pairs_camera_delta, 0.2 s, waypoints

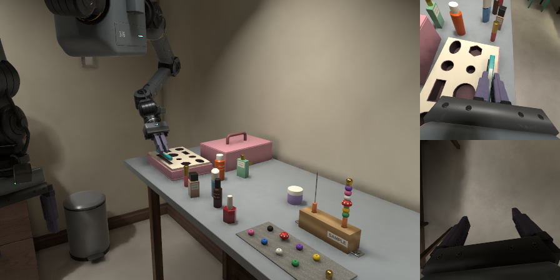R -339 179 602, 13 98 15, -58 20 -79, 94. L -183 40 1291, 38 82 -44, -86 14 -49, 12. Base. Camera 453, -1 -97 -26

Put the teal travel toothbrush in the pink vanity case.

R: position x=+0 y=+0 z=+0 | L: position x=+0 y=+4 z=+2 rotation rx=-0.2 ry=+0.2 rz=+0.1 grip=-12
